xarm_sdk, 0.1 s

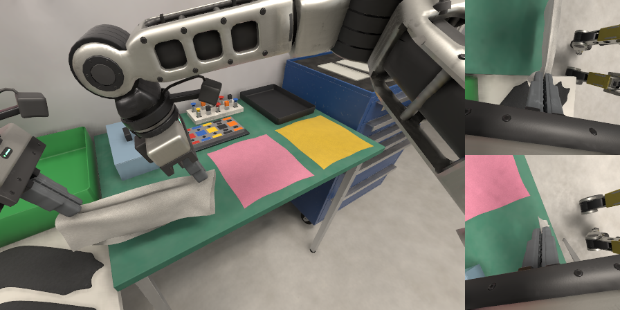R 391 -65 201, 0 -37 -93, -100 0 0, 2. L 389 135 200, 0 -38 -93, -100 0 0, 2. Base. Head -20 40. Camera 120 -28 465, 72 -26 -64, -34 -94 0
right.set_servo_cartesian([390.7, -64.9, 201.2, -180.0, -21.9, -89.7])
right.set_gripper_position(16)
left.set_servo_cartesian([389.3, 134.6, 200.3, 180.0, -22.3, -90.1])
left.set_gripper_position(15)
base.move(0.0, 0.0, 0.0)
head.move(-20.0, 40.0)

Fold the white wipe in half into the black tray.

right.set_servo_cartesian([390.0, -66.8, 201.3, -180.0, -21.9, -90.0])
right.set_gripper_position(32)
left.set_servo_cartesian([389.8, 134.1, 200.4, 179.9, -22.1, -90.1])
left.set_gripper_position(17)
base.move(3.1, 0.0, -4.5)
